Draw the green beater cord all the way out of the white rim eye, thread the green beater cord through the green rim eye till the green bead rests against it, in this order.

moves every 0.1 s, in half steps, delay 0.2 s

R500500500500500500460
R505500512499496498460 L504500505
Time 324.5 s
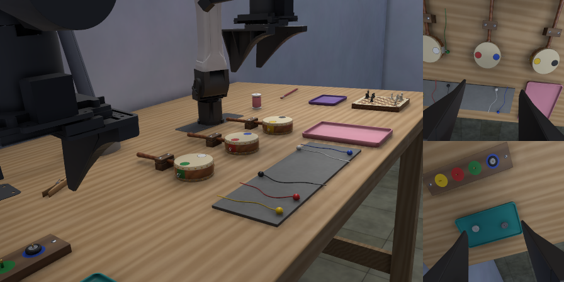C517 R456537334498600503567499574075 L515523444499600501568500574075

R513500534496492498460 L510500512
R520502554494486500467 L523502527
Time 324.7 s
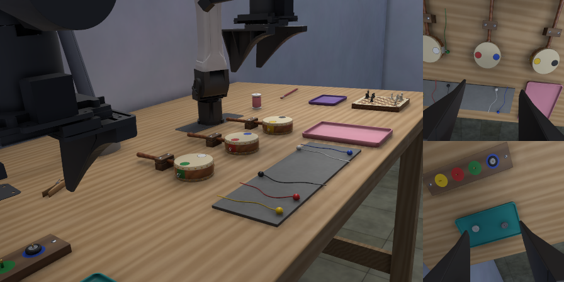C517 R456537334498600503567499574071 L515523444499600501568500574075

R529502568495482497500 L539502546
R532502575495480497500 L551500559
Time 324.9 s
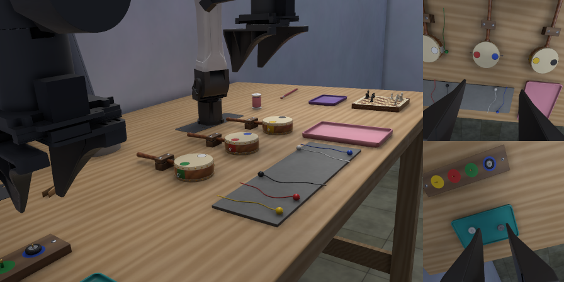C517 R458538338498600502565500576035 L517523446499600501568500574075

R535502581493480495500 L556498568
R537504587493478495500 L556498568
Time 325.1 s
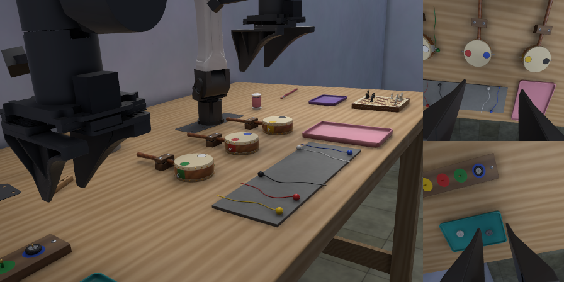C517 R462538345499600500559500580028 L522524450499600502567500574075

R538506594493476495500 L552498564
R542510598493474498500 L543498553
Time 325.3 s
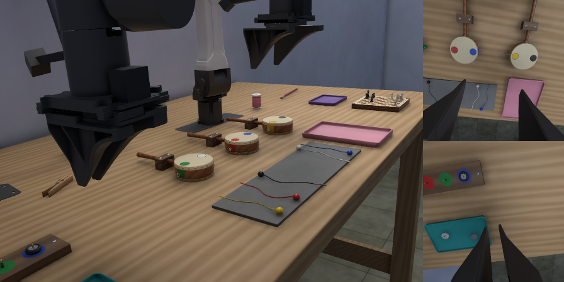C517 R466539353501600499553501585016 L527524457499600501567500574075

R547514602493474498500 L528498539
R548516603495474497500 L516500525
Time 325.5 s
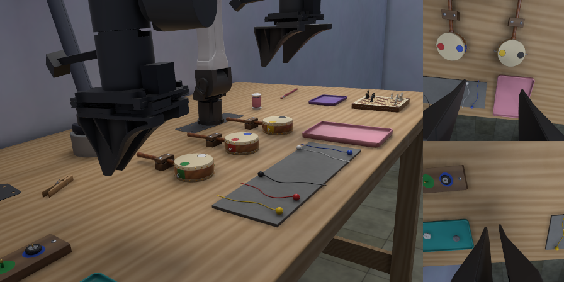C517 R469540360502600497548501588016 L532524461499600501567500574075

R548520606495472497500
R550520605495472497500
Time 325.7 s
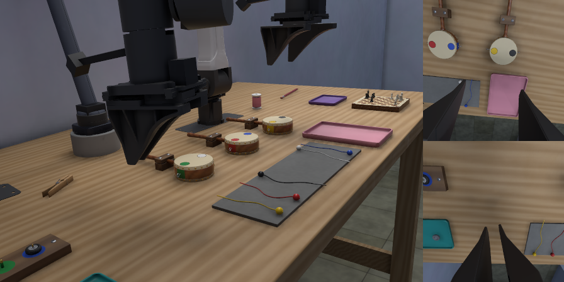C517 R475541372504600495537503593016 L535524465499600501568500574075

R550518605495474497500 L498498504
R547516602495474497500
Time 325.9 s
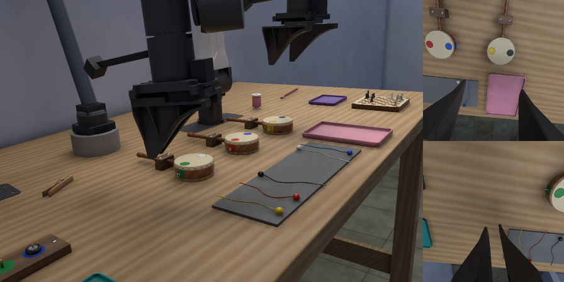C517 R478542380505600495531504595016 L536524466499600501568500574075

R543514600495474497500
R538514594495476497500
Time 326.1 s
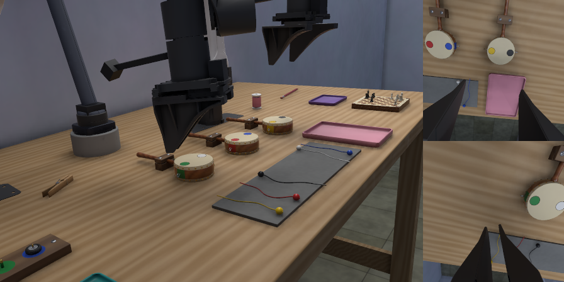C517 R484544393507600494520505598016 L536524466499600501568500574075

R536514588495478497500
R532514581496478498500
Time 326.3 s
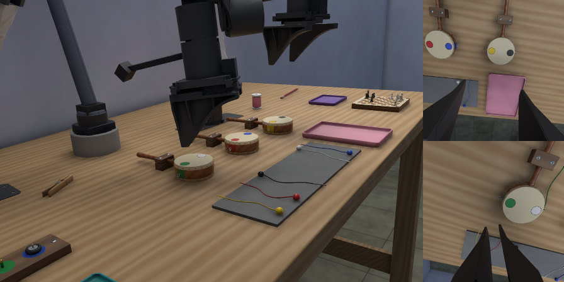C517 R488545402509599493511506599016 L536524466499600501568500574075

R531514573496480498500
R526512562496482498500
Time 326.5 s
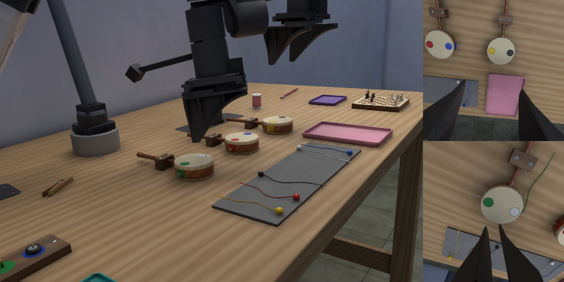C517 R492546411511599492503507600016 L536524466499600501568500574075

R523510554496484498500
R515508540497488500500
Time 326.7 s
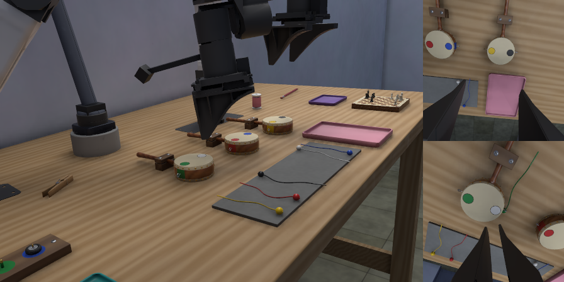C517 R495547418513599492497508600016 L536524466499600501568500574075

hold
hold
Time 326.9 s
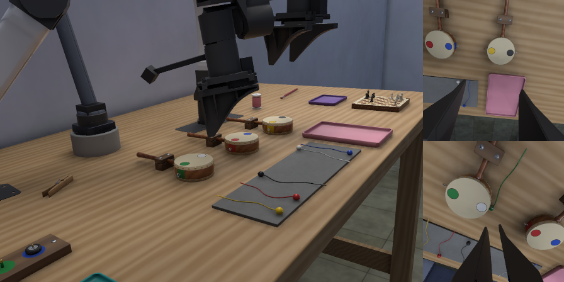C517 R497547421514599492493509599016 L536524466499600501568500574075

R501506502
hold
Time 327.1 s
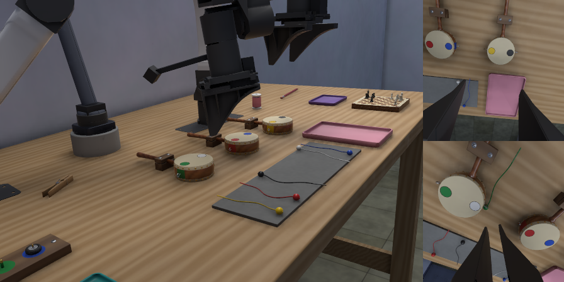C517 R498548424514599493491509599016 L536524466499600501568500574075

R503510500496494501500
R504514499494484502500
R506520500491474505500
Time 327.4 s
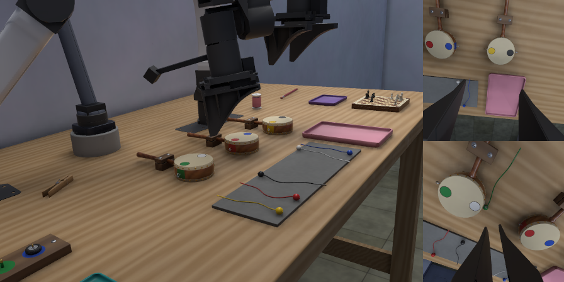C517 R498548424514599493491509599016 L536524466499600501568500574075

R508524501490468506500
R510526502488466505500
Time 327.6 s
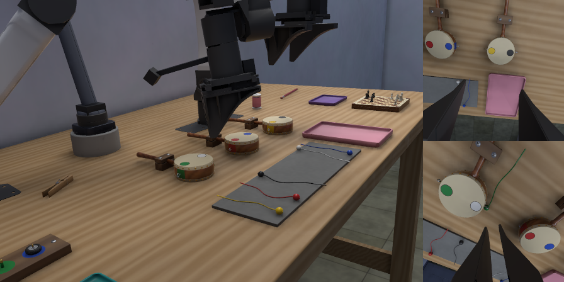C517 R498549424513599492485510598016 L536524466499600501568500574075

R510528502487464503500
R510528502487466503500
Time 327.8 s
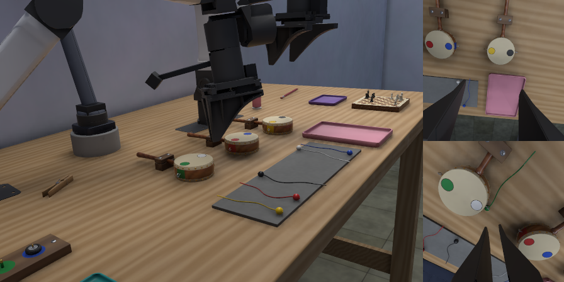C517 R498550424513599490477512596016 L536524466499600501568500574075

R510528502490470503500
R506528498491480505500
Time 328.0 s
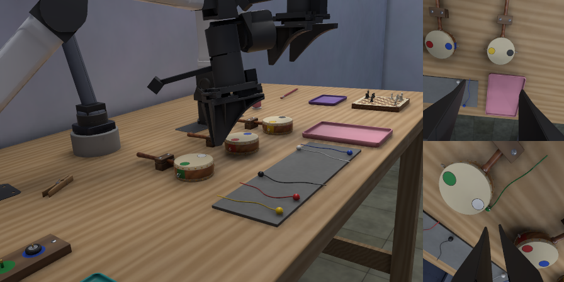C517 R499553424513598487462517591016 L536524466499600501568500574075

R502526496491488505500
R496518493494494505500
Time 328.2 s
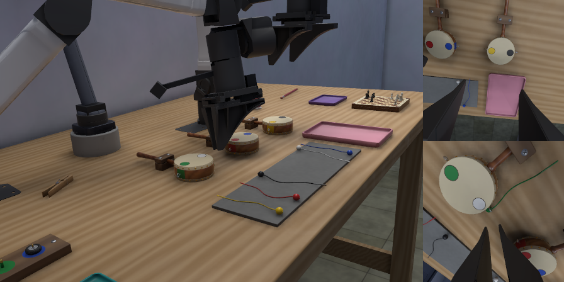C517 R500555424513598486454518587016 L536524466499600501568500574075

R494508487495498504500
R492504488
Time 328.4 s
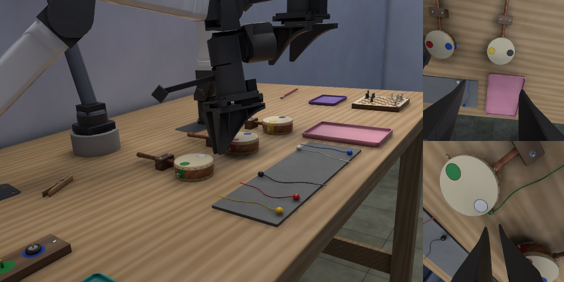C517 R500557423511598484452520585016 L536524466499600501568500574075

R494502492
hold
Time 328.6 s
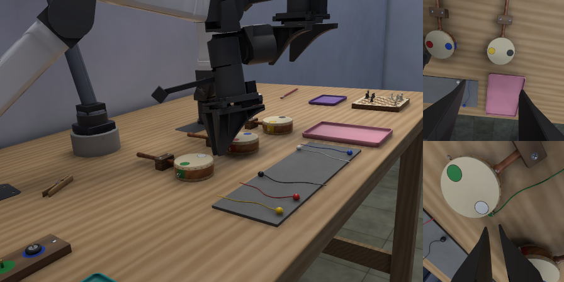C517 R500557422511598483451520585016 L536524466499600501568500574075

hold
R499500493498498501500
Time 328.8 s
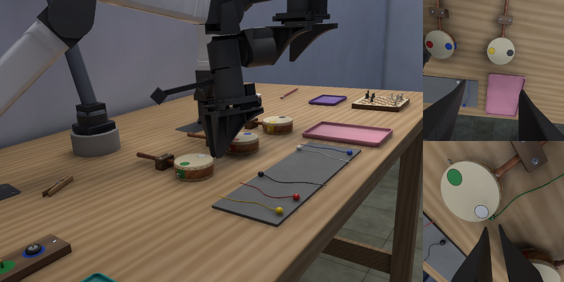C517 R499558422510598483451520585016 L536524466499600501568500574075

R496502493498496501500
R495504491497496503500
R494506490
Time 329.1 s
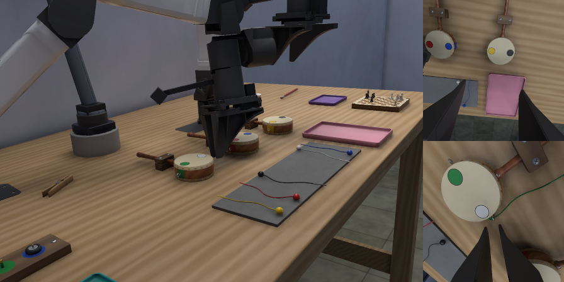C517 R499558422509598483450519585016 L536524466499600501568500574075

R494506490497498503500
R494506490
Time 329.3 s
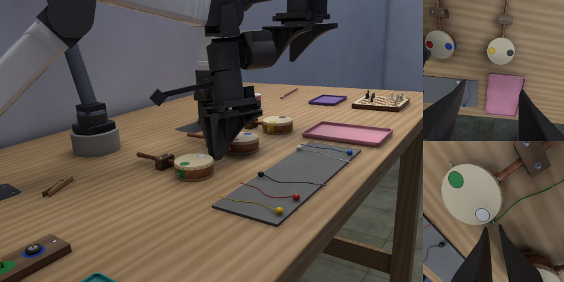C517 R498559421509598482449520584016 L536524466499600501568500574075

R495504488498500501500
R495504488497500503500
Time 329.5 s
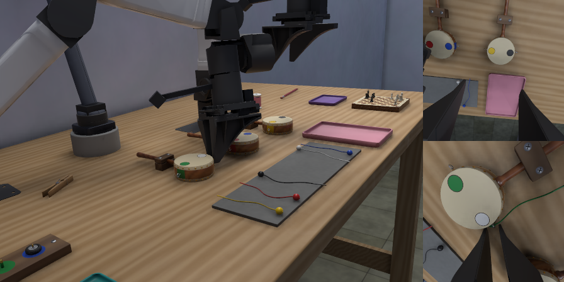C517 R497560421507598482448519583016 L536524466499600501568500574075

R497500490498500501492
hold
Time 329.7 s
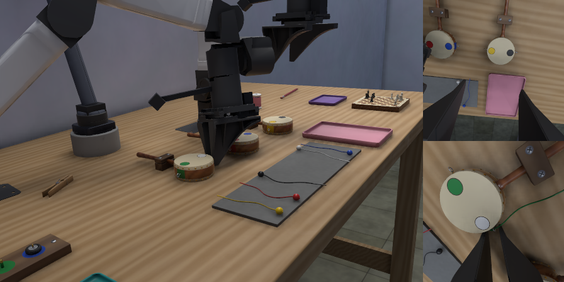C517 R497561420506598481448519583016 L536524466499600501568500574075

hold
R499496493497500500497
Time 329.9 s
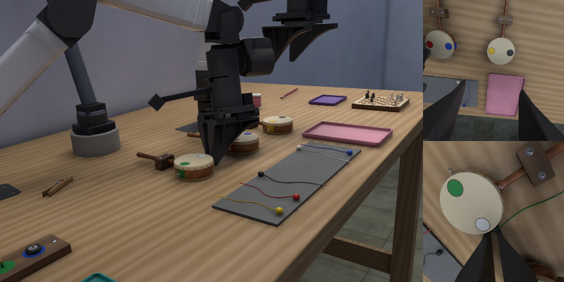C517 R497561420506598482448519583009 L536524466499600501568500574075

hold
hold
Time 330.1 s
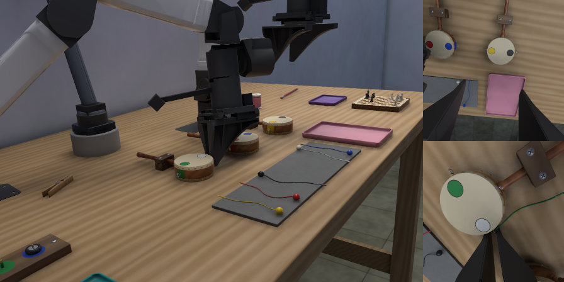C517 R497561420506598482448519583009 L536524466499600501568500574075

R508502503
R515506511498500501500
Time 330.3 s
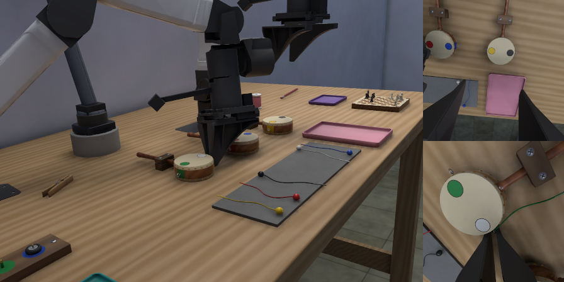C517 R497561420506598481448519583008 L536524466499600501568500574075

R522504505501506502500
R526500496504510499500
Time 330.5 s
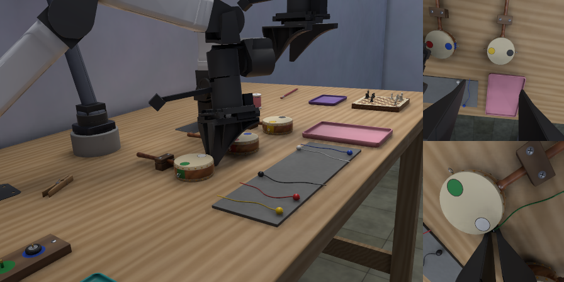C517 R497561421506598481448519583008 L536524466499600501568500574075

R526496491509518495500
R528494481512526495500
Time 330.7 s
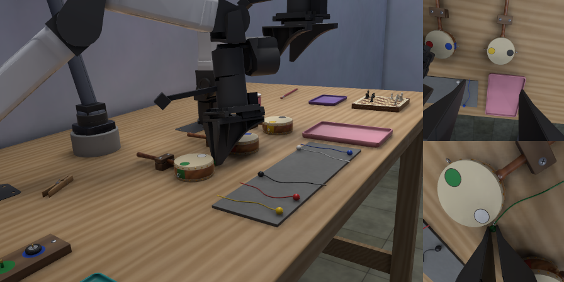C517 R500561421506598482450518585008 L536524466499600501568500574075

R533494474513534494500
R538492470515536493500
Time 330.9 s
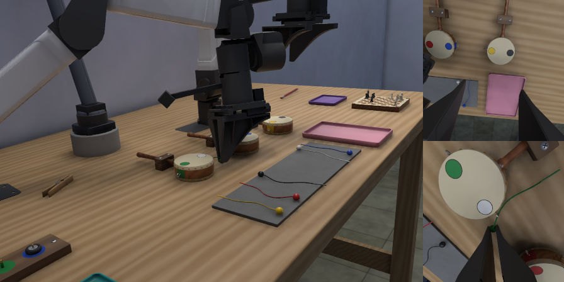C517 R502559420507599485456517588008 L536524466499600501568500574075

R536492472515536490500
R536492475515534490500
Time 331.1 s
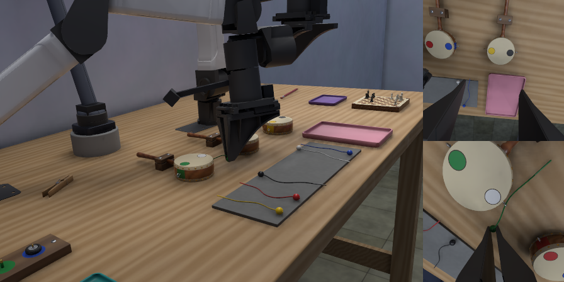C517 R506558417508599489467513593008 L536524466499600501568500574075

R539494475515534490500
R546490474517534489500
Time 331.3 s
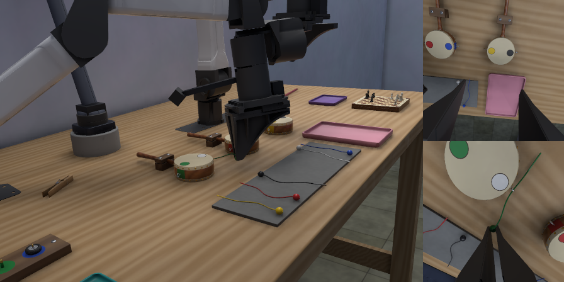C517 R509557415511599492479510597008 L536524466499600501568500574075

R545492472517532489500
R542498472515532490500
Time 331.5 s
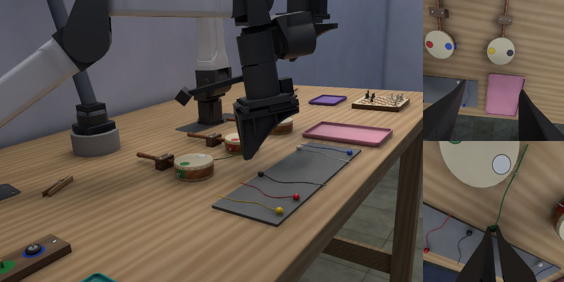C517 R513556412515599496490506599008 L536524466499600501568500574075

R536502477513528491500
R530504483510522494500
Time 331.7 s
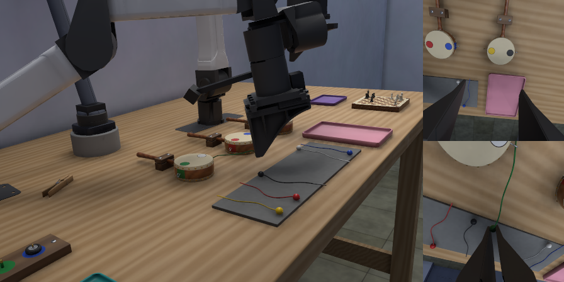C517 R518554409519598499501500600008 L536524466499600501568500574075

R517506489507514496500
hold
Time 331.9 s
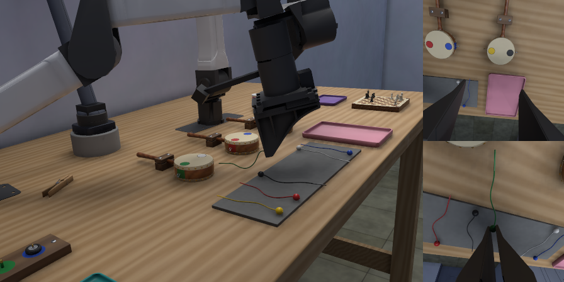C517 R521554407523597501510496599008 L536524466499600501568500574075

R500508497
hold
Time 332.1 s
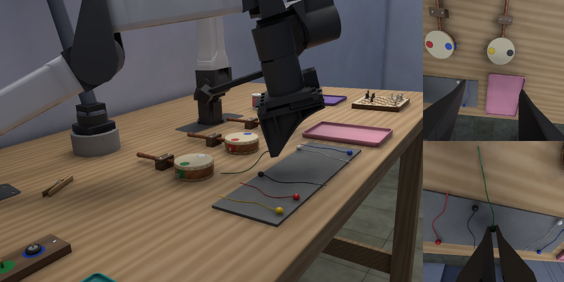C517 R523553407525597502513494599008 L536524466499600501568500574075

hold
hold
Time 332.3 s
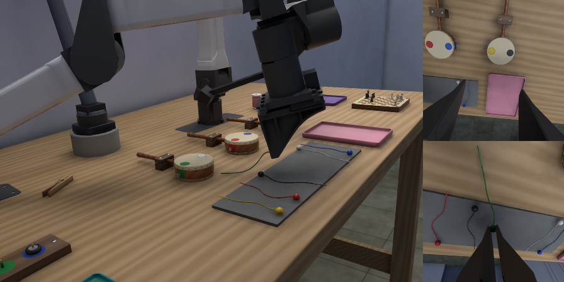C517 R523554406525597502513494599008 L536524466499600501568500574075

hold
R484492490504510507500
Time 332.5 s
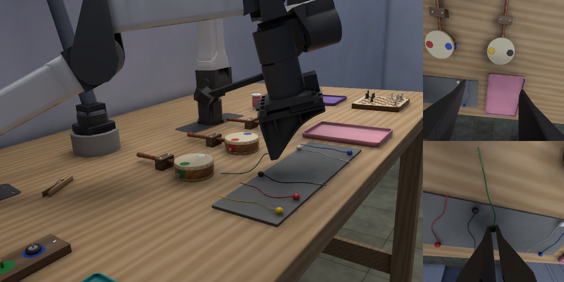C517 R523554406524597502513495599008 L536524466499600501568500574075

R465488480507518515500
R451486473511526519500
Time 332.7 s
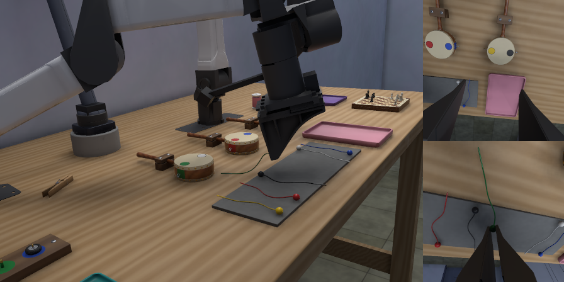C517 R523554406524597502514494599008 L536524466499600501568500574075

R450484472511530519500
R455484475511532517500
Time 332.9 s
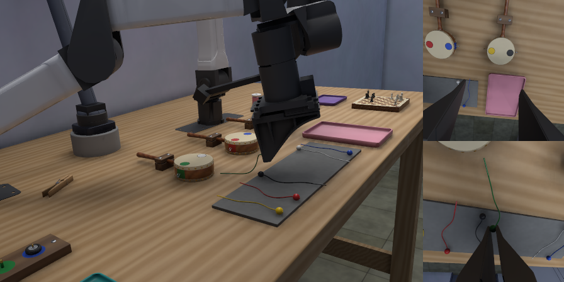C517 R518555404517599503521493598008 L536524466499600501568500574075

R462488480510534512500
R456498485510536512500
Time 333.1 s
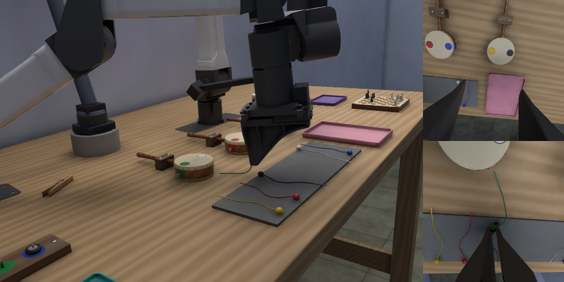C517 R513555401510599505532492594008 L536524466499600501568500574075

R454506489510536512500
R461512491508528512500
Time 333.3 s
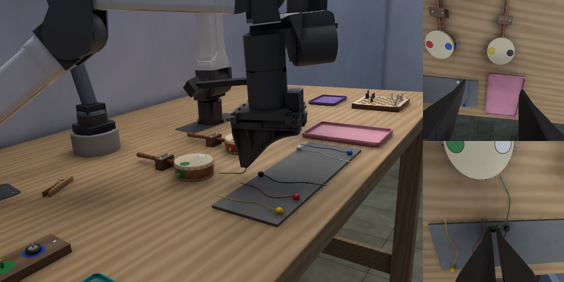C517 R509555400506600507543491590008 L536524466499600501568500574075

R472514495505518509500
R480524498502508509500
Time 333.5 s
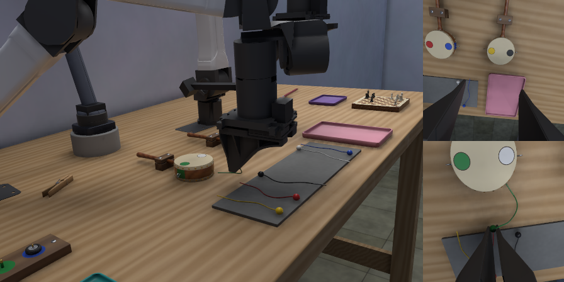C517 R504557399501600510553491584008 L536524466499600501568500574075

R484530500501504510508
R492520499501502507500
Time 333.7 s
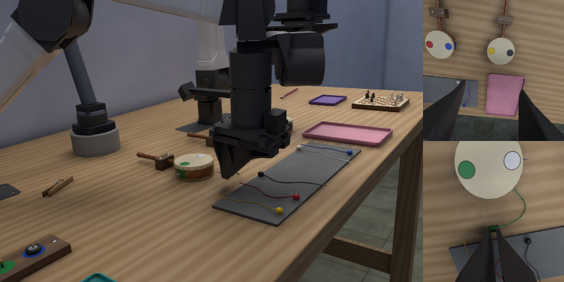C517 R502559399499599511557492582008 L536524466499600501568500574075

R496516498500502506500
hold
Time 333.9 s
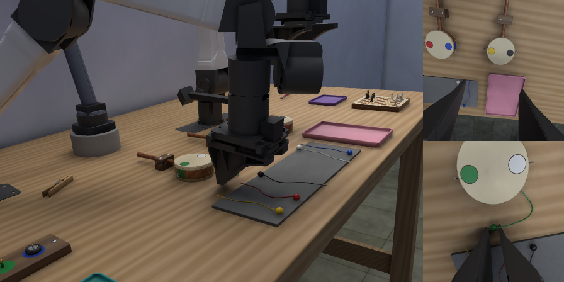C517 R501561399496599511558494581016 L536524466499600501568500574075

hold
hold
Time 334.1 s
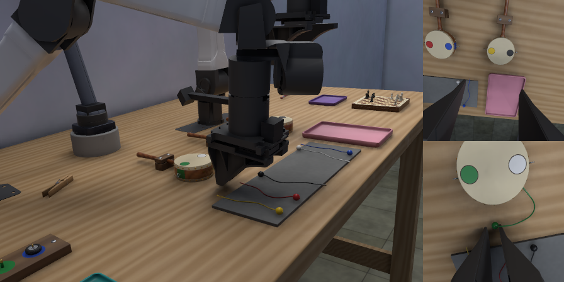C517 R500561399495599511558494581016 L536524466499600501568500574075

hold
hold
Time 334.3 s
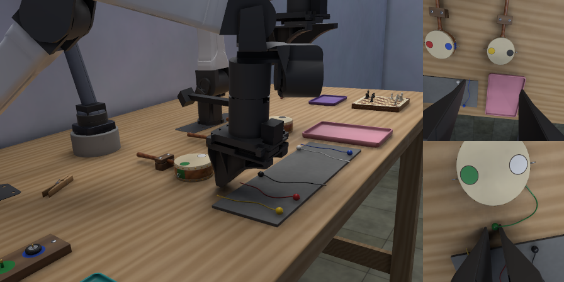C517 R500562399495599511558494581016 L536524466499600501568500574075

hold
hold
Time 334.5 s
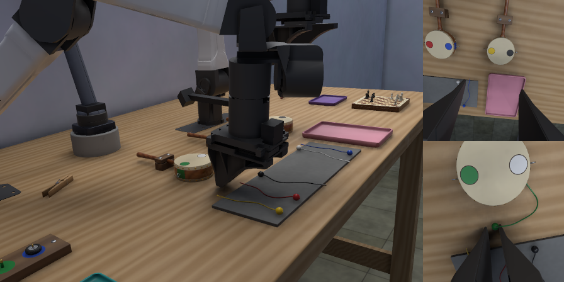C517 R500562399495599511558494581016 L536524466499600501568500574075

hold
hold
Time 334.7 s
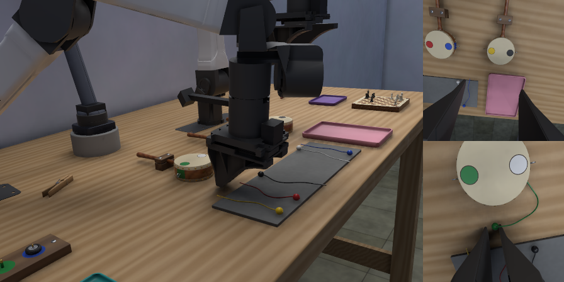C517 R500562399495599511558494581016 L536524466499600501568500574075

hold
hold
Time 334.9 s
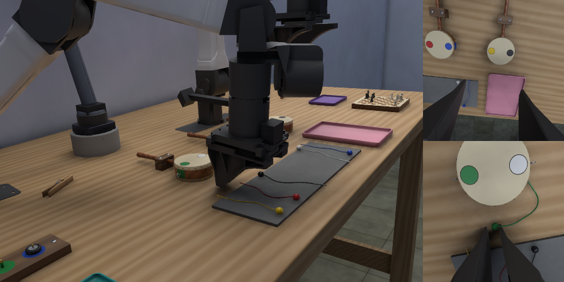C517 R500562399495599511558494581016 L536524466499600501567500574075

R506482498500502497500
R511458501499502496500
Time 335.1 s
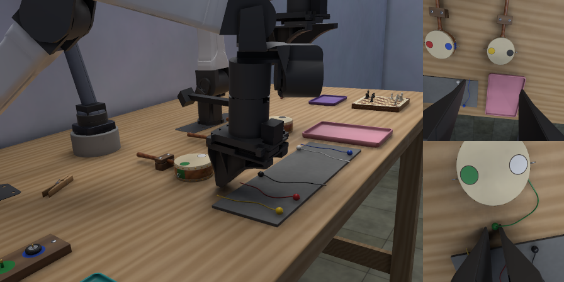C517 R500562399495599511558494581016 L536524466499600501567500574075

R516466515497506497500
R517488530493510501500
